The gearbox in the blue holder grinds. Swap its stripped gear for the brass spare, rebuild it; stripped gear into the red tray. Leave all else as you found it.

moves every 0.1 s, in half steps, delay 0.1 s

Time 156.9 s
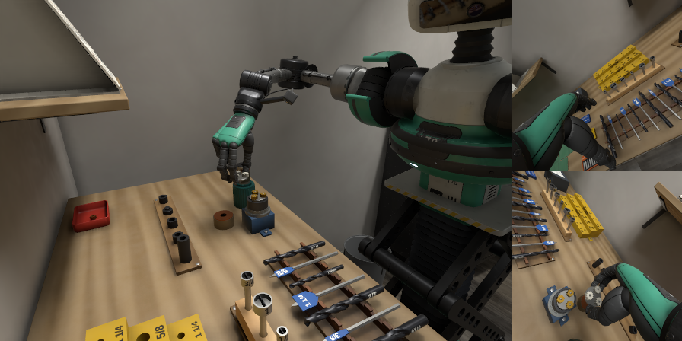C521 R485562408499600500445499417033t515523625i524571625m506570625r490543556l478541551e527513507 L561534295499600501590500544096t515512623i521394624m504394625r487393622l472396602e665507296

R514506501
hold
hold
hold
R508502497
R518506495
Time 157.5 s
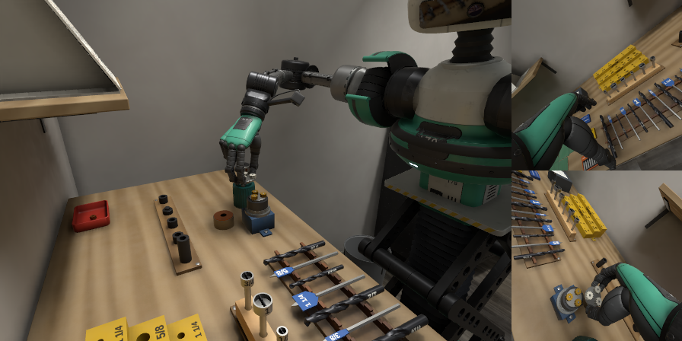C521 R488563408500600500445500417033t515523625i524571625m506570625r490543556l478541551e528514509 L561534295499600501590500544096t515512623i521394624m504394625r487393622l472396602e665507296

R523512492
R525514492
R520516494
R516518497
R508520499e500498500
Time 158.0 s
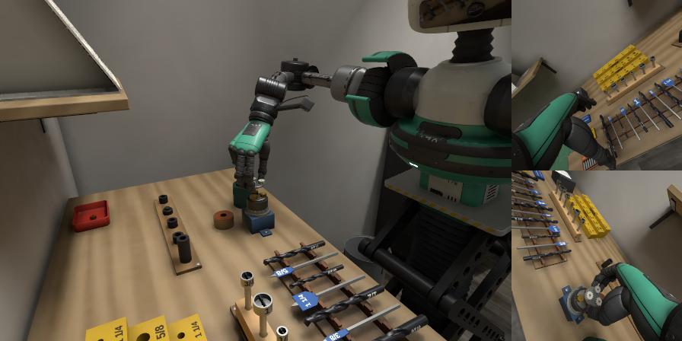C521 R493567406500600500445500417033t515523625i524571625m506570625r490543556l478541551e528515509 L561534295499600501590500544096t515512623i521394624m504394625r487393622l472396602e665507296

R504518500 Le500502500
R500516500e496500498
R500518500e496502498
Re498496500
R502504500
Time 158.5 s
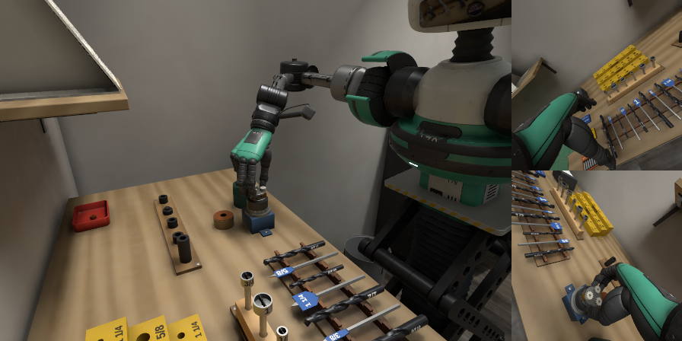C521 R493571406500600500445500417033t515523625i524571625m506570625r490543556l478541551e528515508 L561534295499600501590500544096t515512623i521394624m504394625r487393622l472396602e666507296

hold
hold
hold
Rt500504499i500498500m500498500
R500500500500498500500t499500500i500499500m500499500
Rt500499500i500501500m500501500
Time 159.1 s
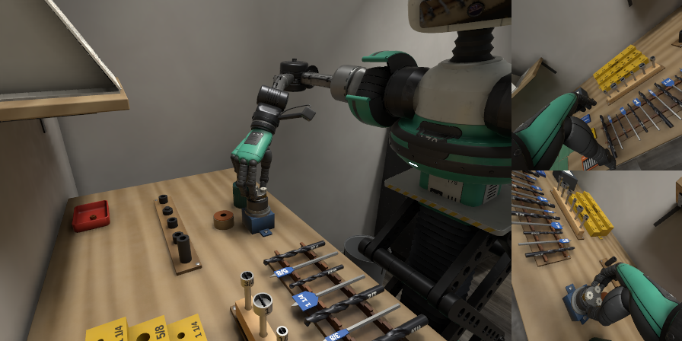C521 R493571406500600500445500416034t515522625i524572625m506570626r490543556l478541551e527515508 L561534295499600501590500544096t515512623i521394624m504394625r487393622l472396602e666507296

R500500500500500500500t500499500i500502500m500502500
Rt500498500i500503500m500503500
R500496500t500497500i500503500m500503500
R500480502500498500500t500492500i500508500m500508500r500498504l500499502
R496462502500496500500t500498500i500501500m500502500r500499503l500498505
R480448502500486500500t500495500i500505500m500506500r500498507l500499504
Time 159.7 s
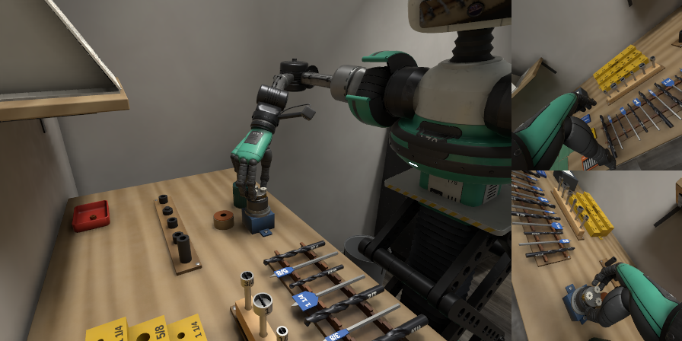C521 R493570406500600500446500416043t515517625i524577625m506575626r490542557l478541552e528515509 L561534295499600501590500544096t515512623i521394624m504394625r487393622l472396602e666507296

R458448503500472500500t500493500i500508500m500508500
R430470505500458500500i500507500r500500504l501500502
R412500507500448500500r500500502
R414532507498446500500r500500502l500500502e463496459
R432550503498450502500l500500502e465500461
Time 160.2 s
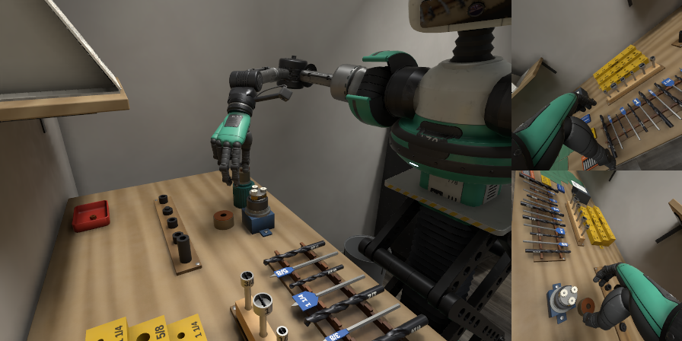C521 R481562407500600500470501405061t515509625i524585625m506585626r490541564l479540557e524513505 L561534295499600501590500544096t515512623i521394624m504394625r487393622l472396602e666507296

R462562503498468502500r500500501
R488566503500486502500
R500558502l500499501
R502548502
R502528500
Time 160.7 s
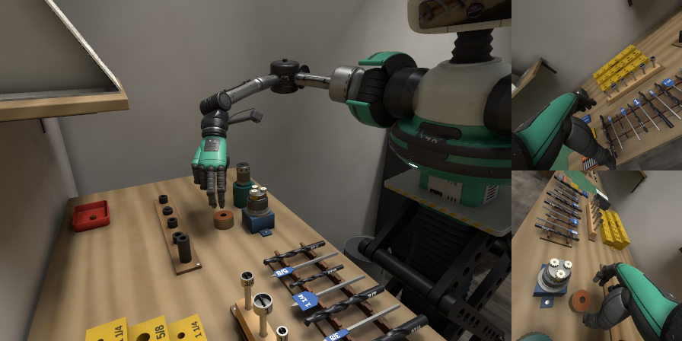C521 R472576408500600500494500400062t515509625i524585625m506585626r490541566l478539559e519515499 L561534295499600501590500544096t515512623i521394624m504394625r487393622l472396602e665507296

hold
Rl501500500
R500500500
hold
R500506500
R500516500
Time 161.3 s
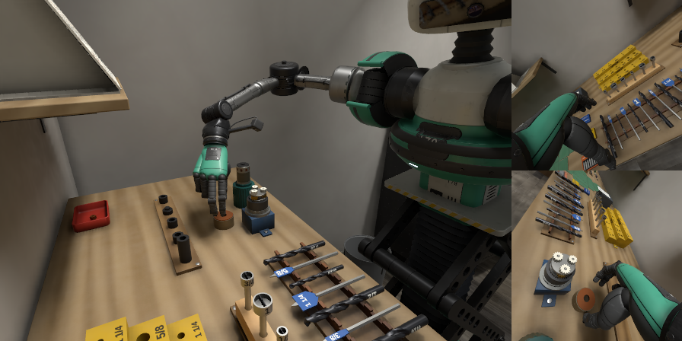C521 R472580408500600500494500400062t515509625i524585625m506585626r490541566l479539560e519517499 L561534295499600501590500544096t515512623i521394624m504394625r487393622l472396602e665507296

R500528500
R500534500
R502534500
R502534500e493502490
R500528500
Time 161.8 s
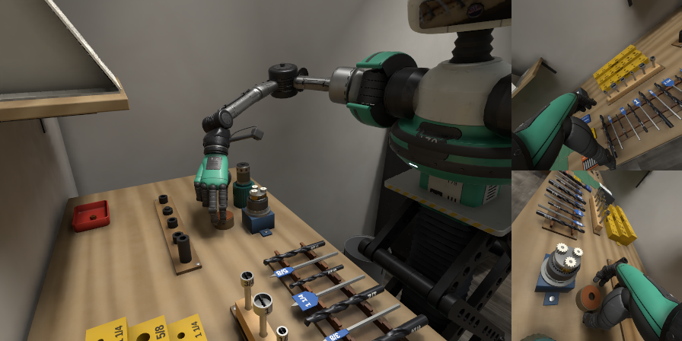C521 R472587408500600500494500400062t515509625i524585625m506585626r490541566l479539560e518518498 L561534295499600501590500544096t515512623i521394624m504394625r487393622l472396602e665507296

R498520500
R500512500
hold
hold
Rt500501500i500497500m500497500
Rt500507500i500492500m500491500
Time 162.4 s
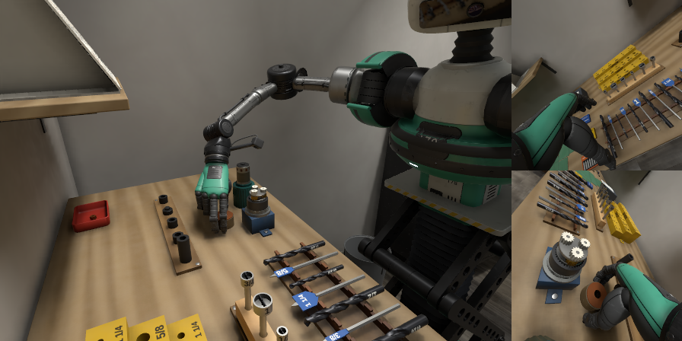C521 R472592407500600500494500400062t515509625i524585625m506585626r490541566l479539560e517519497 L561534295499600501590500544096t515512623i521394624m504394625r487393622l472396602e665507296

Rt500510500i500489500m500489500
Rt500510500i500495500m500495500
Rt500503500i500496500m500496500
Rt501505499i499496499m500496499
Rt502516496i499490498m500490497r500500498l500500498
Rt503529493i498485497m500486495r500500497
Rt502531492i498485497m500486495l501500497
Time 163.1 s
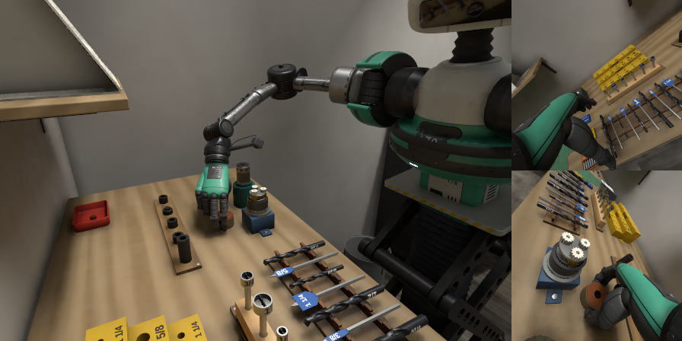C521 R472592407500600500494500400044t515516624i524575625m506574625r490541565l479539559e517519497 L561534295499600501590500544096t515512623i521394624m504394625r487393622l472396602e665507296

Rt502532491i498482496m500484495r500500497
Rr500500497l501501497
Rt503530492i498483497m500485496r500500497
Rt503527493i498485497m500487496r500500497l500500498
Rt502523495i498487498m500489497l500500498
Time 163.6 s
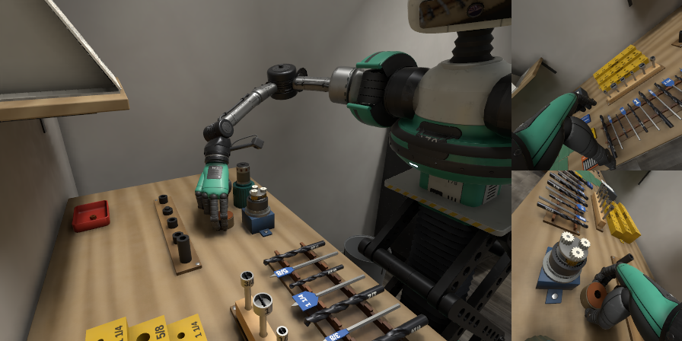C521 R472592407500600500494500400042t515517624i524575625m506573625r490541560l480540555e517519497 L561534295499600501590500544096t515512623i521394624m504394625r487393622l472396602e665507296

Rt502517497i498490499m500491498r500501497l500500498
R500496502t501512498i499493499m500494498l500501498
R500482502t501509499i499494499m500495499
R500464500t500508499i499495499m500496499r499501499l500501499
R500444500t501512499i499494499m500495499
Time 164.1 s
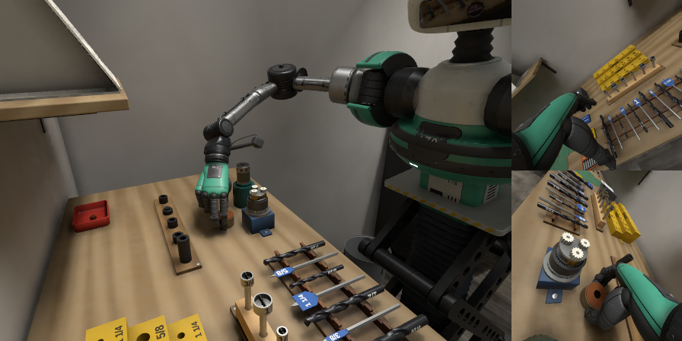C521 R472591408500600500494500400043t515516624i524575626m506573625r491541557l479540552e518519497 L561534295499600501590500544096t515512623i521394624m504394625r487393622l472396602e665507296

R500432500t501518497i499491498m500492498r499501499l500501500
R502428500t502523496i499489498m499490497
R502428500
R510428497t502522496r500501500e506478506
R522426494t502520496m500491497e507476508
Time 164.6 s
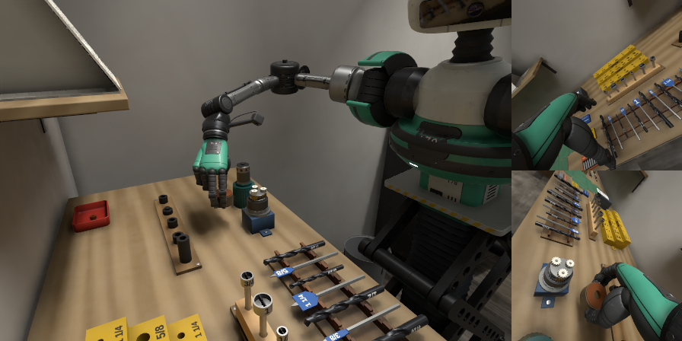C521 R472575408499600500493500400042t515516625i525574625m506573625r490542556l478542551e519515499 L561534295499600501590500544096t515512623i521394624m504394625r487393622l472396602e665507296

R543432489t502518496i498490498l500500499
R559448485t501518497m501492498
R557472484
R543494487t501520496
R523504492
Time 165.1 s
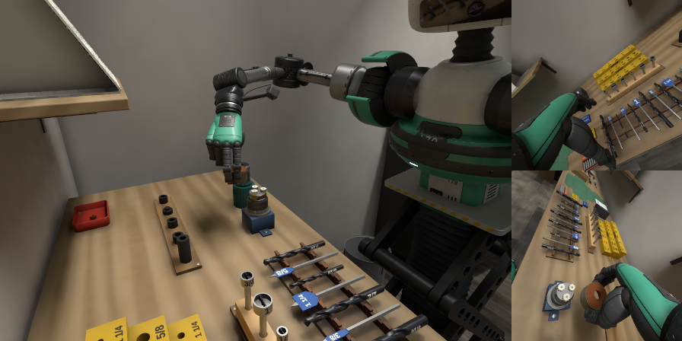C521 R482561405499600500493500400043t515516624i524574625m506573625r490543556l478542551e522512502 L561534295499600501590500544096t515512623i521394624m504394625r487393622l472396602e666507296

hold
R500498500500500498500
hold
Rt502518496
hold
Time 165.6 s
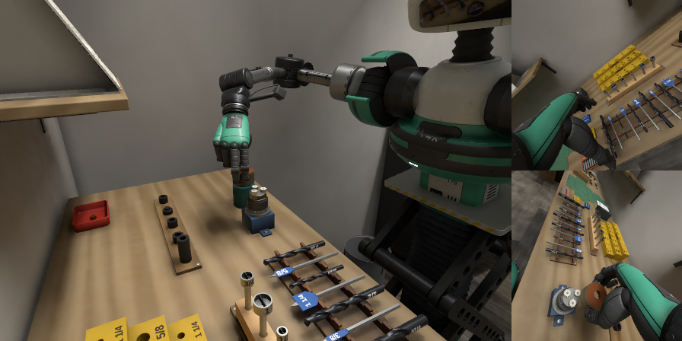C521 R485561404500600500493500400043t515516624i524575625m506573625r490543556l478542551e522512502 L561534295499600501590500544096t515512623i521394624m504394625r487393622l472396602e666507296

R502500502
R514506505t502522496i499489498m499490497
R531512508t502524496i499488498m499489497
R539516509t502524495
R539514507t502523496
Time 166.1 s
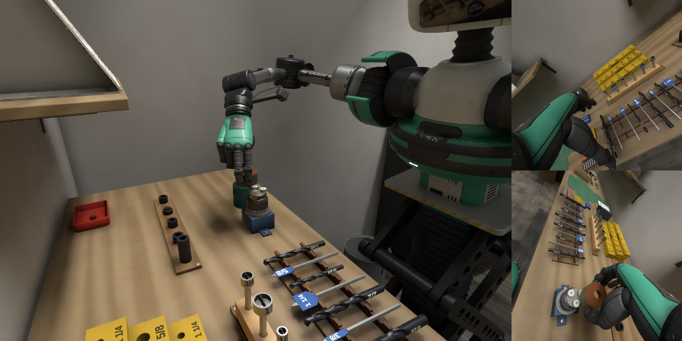C521 R488563404500600500493500400042t515517624i524575625m506573625r490543556l478542551e524513504 L561534295500600501590500544096t515512623i521394624m504394625r487393622l472396602e666507296

R524514504t502520496m500490497
R510514501t501518497i498489498m500491497
R500514500t501517497i498491498m501492497
R500514500t501515498m501493498
hold
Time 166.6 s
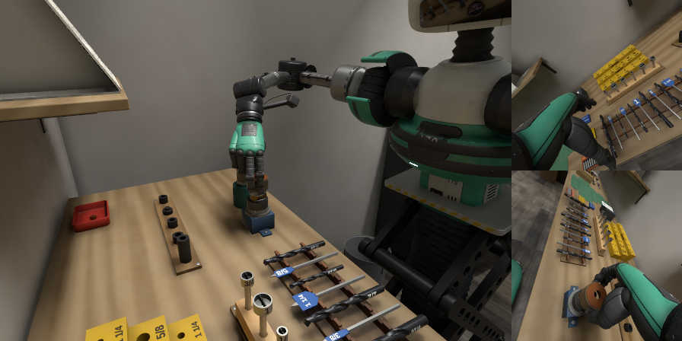C521 R493566405500600500493500400043t515516624i524575626m506573625r490543556l478542551e526515506 L561534295499600501590500544096t515512623i521394624m504394625r487393622l472396602e666507296

Rt501518497m500492498
Rt502521496i499490498m500491498
Rt502522495
Rt502522496
Rt502520496
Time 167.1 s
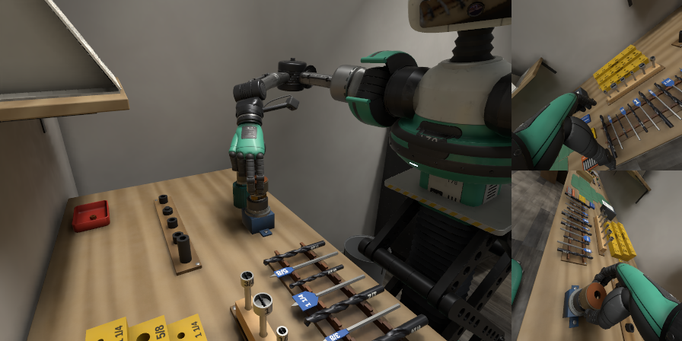C521 R493568405500600500493500400042t515516624i524574625m506573626r490543556l478542551e526515506 L561534295499600501590500544096t515512623i521394624m504394625r487393622l472396602e666507296

R500500500t501519497
R500506500
R500512500t501518497m500492497
R500514502t502517497i498491498
R500512500
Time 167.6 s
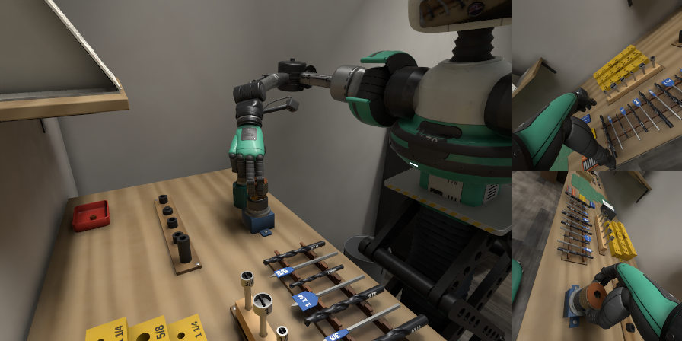C521 R493569405500600500494500400043t515516624i524574625m506573626r490543556l478542551e525515506 L561534295499600501590500544096t515512623i521394624m504394625r487393622l472396602e666507296

Rt502520496i499490498
R502502500t502523495i499488498m500490497
Rt502525494m499489497
Ri498487498
Rt501523495m500489497
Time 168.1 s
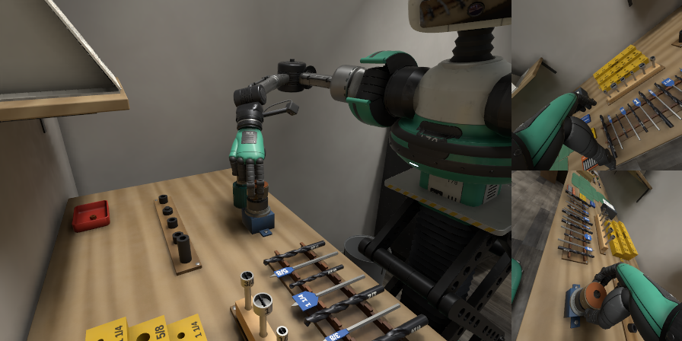C521 R493570405500600500493500400042t515517624i525574625m506573625r490543556l478542551e525516506 L561534295499600501590500544096t515512623i521394624m504394625r487393622l472396602e666507296

Rt501522496i498487498
R500498502t501521496i498488498m500490498
R500492502t501519497i498489498m500491498
R500490500t501517497i499491498m500493498
R498492500t501515497i499492498
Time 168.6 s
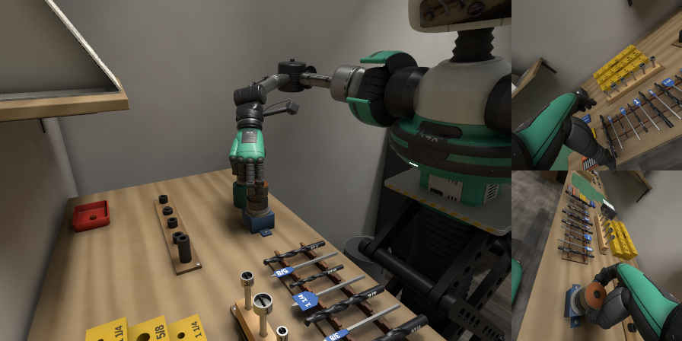C521 R493570406500600500493500400042t515516624i524574626m506573625r490543556l478542551e526516507 L561534295499600501590500544096t515512623i521394624m504394625r487393622l472396602e666507296

Rt501514498m500494499
Rt501516498
Rt502523496i498489498m500491497
Rt502524495i498488498m500490497
Rt502523495
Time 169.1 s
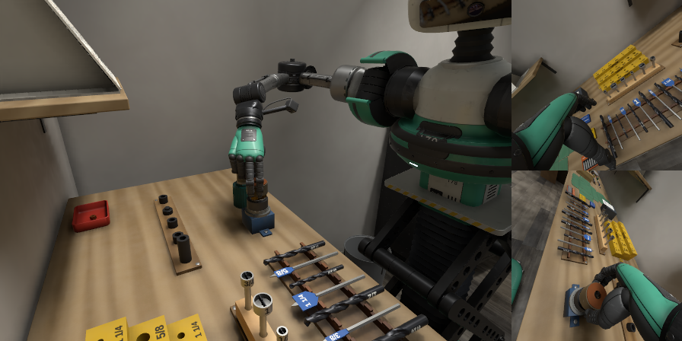C521 R493569406500600500493500400043t515516624i524574625m506573626r490543556l478542551e525515506 L561534295499600501590500544096t515512623i521394624m504394625r487393622l472396602e666507296

Rt502521496
R500502500
R500508500t501519497i499489498m500491498
R500510500t501518497i499490498m500492498
hold
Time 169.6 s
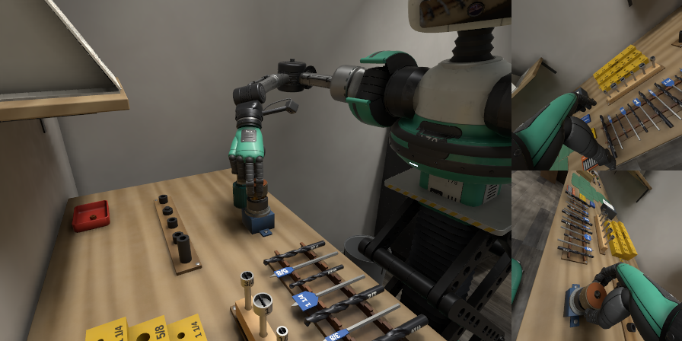C521 R493570406500600500493500400042t515516624i524574625m506573625r490543556l478542551e525516506 L561534295499600501590500544096t515512623i521394624m504394625r487393622l472396602e666507296

Rt501517497i499491498
Rt501516497m500493497
Rm500493498
Rt501518497m500492498
R500494500t501522496i498489498m500491497
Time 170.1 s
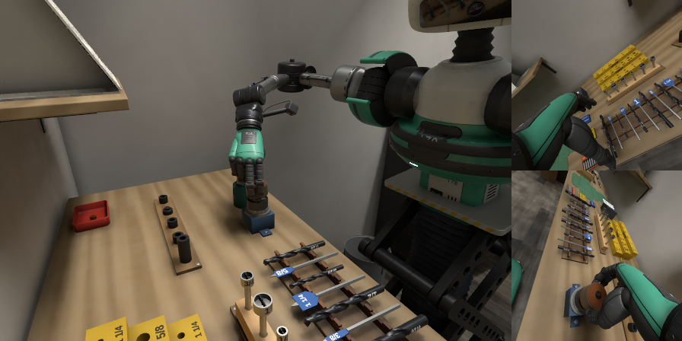C521 R493571406500600500493500400043t515516624i524574625m506573625r490543556l478542551e525516506 L561534295499600501590500544096t515512623i521394624m504394625r487393622l472396602e666507296

R500488500t502524495i498488498m500490496
R502490500t502523495
Rm500490497
hold
hold
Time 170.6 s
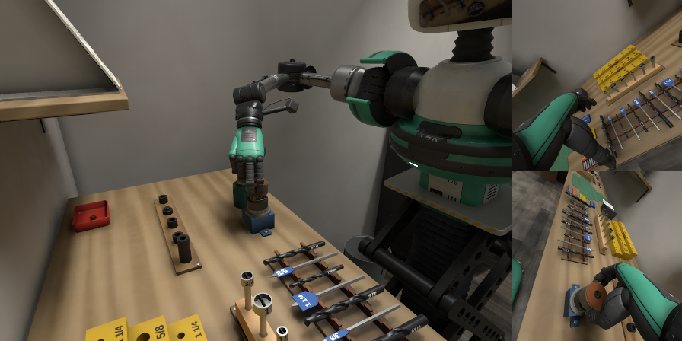C521 R493569406500600500494500400042t514516624i524574625m506573625r490543556l478542551e525516506 L561534295499600501590500544096t515512623i521394624m504394625r487393622l472396602e666507296

R502504500
R502508500t502522496
hold
R500502502
Rt502520496i498489498m500491497
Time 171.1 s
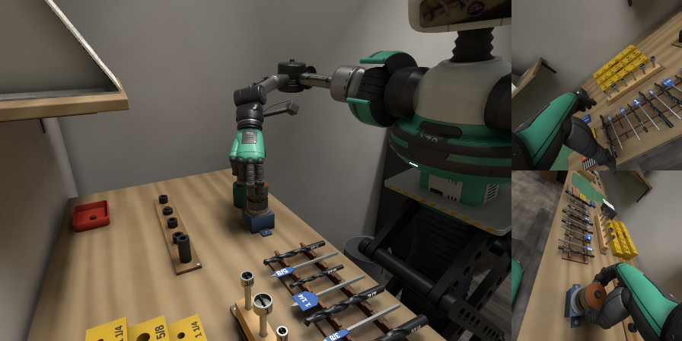C521 R493571406500600500493500400042t514516624i524574625m506573625r490543556l478542551e525516506 L561534295499600501590500544096t515512623i521394624m504394625r487393622l472396602e666507296

hold
hold
R500502500e498494498
R500506498e496492500
R500508498
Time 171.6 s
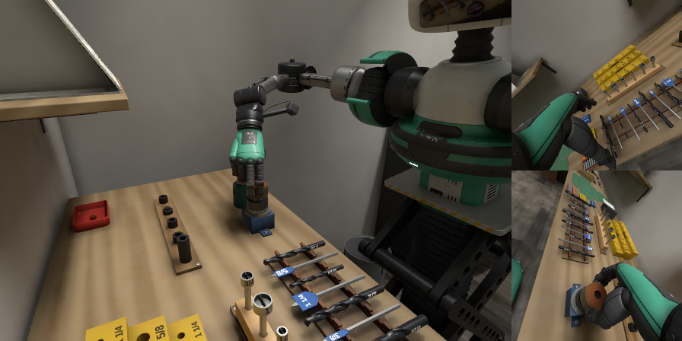C521 R493571406500600500493500400042t515516624i524574625m506573625r490543556l478542551e526516506 L561534295499600501590500544096t515512623i521394624m504394625r487393622l472396602e666507296

R500510500t501516498i499492499m500493499
R500504500500498500500t500505500i500497500m500498500
Rt500499500i500501500m500501500
R500500500t500499500i500501500
Rt500499500i500502500m500502500
